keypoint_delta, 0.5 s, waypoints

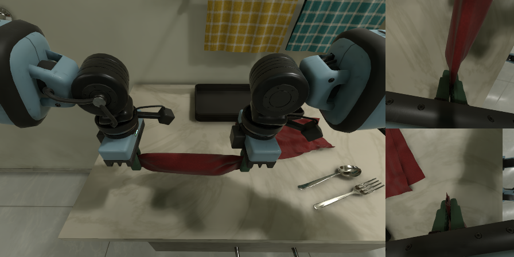R 121 333 215, 1 100 0, -1 0 -100, 6. L -133 335 219, -1 100 0, 0 0 -100, 5. Base. Head 0 45. Camera 1204, 0 71 71, 100 0 0

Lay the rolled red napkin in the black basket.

R500500500501500500501500500 L499500501502500503502500494 B501490500 E499500
